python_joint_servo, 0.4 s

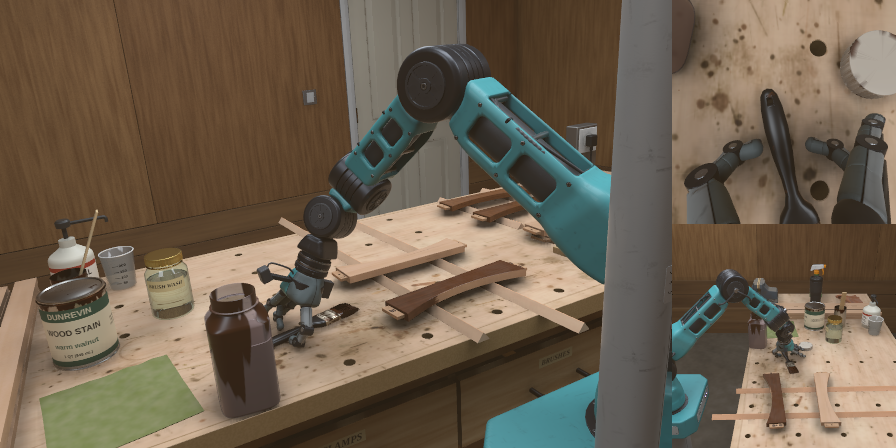R joints -23 42 100 -25 21 30, 479 325 4, 5 46 -89, 99 7 10, 39, tips 0 -27 108, 19 81 113, 0 26 109, -19 83 111. Camera -331 564 456, 88 -39 -29, -43 -90 -9
arm.servo_j([-0.394, 0.740, 1.748, -0.444, 0.369, 0.520])
arm.gripper.move(0.039)
arm.move_thumb(0.000, -0.027, 0.108)
arm.move_index(0.019, 0.081, 0.113)
arm.move_middle(0.000, 0.026, 0.109)
arm.move_ring(-0.019, 0.083, 0.111)

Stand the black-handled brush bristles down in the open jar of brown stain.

arm.servo_j([-0.394, 0.744, 1.749, -0.443, 0.365, 0.518])
arm.gripper.move(0.027)
arm.move_thumb(0.000, -0.023, 0.108)
arm.move_index(0.019, 0.086, 0.109)
arm.move_middle(0.000, 0.018, 0.109)
arm.move_ring(-0.019, 0.087, 0.108)
